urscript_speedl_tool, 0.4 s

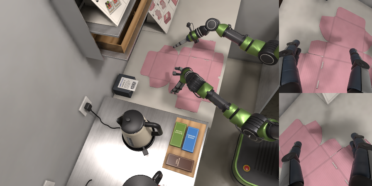R 84 1290 1007, -46 82 34, 79 20 59, 126, tips 0 -75 146, 12 74 147, -12 74 147. L 10 1290 729, -51 82 26, 17 -20 97, 126, tips 0 75 145, 12 -74 147, -12 -74 147. Base. Camera 1386, -14 88 45, 99 16 0

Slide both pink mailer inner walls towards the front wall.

speedl(in_tool([-0.022, 0.001, 0.038, 0.00, 0.00, 0.00]), a=5) # right
rq_move(0) # right
set_thumb([0.000, 0.000, 0.000]) # right
set_index([0.000, 0.000, 0.000]) # right
set_middle([0.000, 0.000, 0.000]) # right
speedl(in_tool([-0.018, -0.013, 0.033, 0.00, 0.00, 0.00]), a=5) # left
rq_move(0) # left
set_thumb([0.000, 0.000, 0.000]) # left
set_index([0.000, 0.000, 0.000]) # left
set_middle([0.000, 0.000, 0.000]) # left
set_base([0.000, 0.000, 0.000])
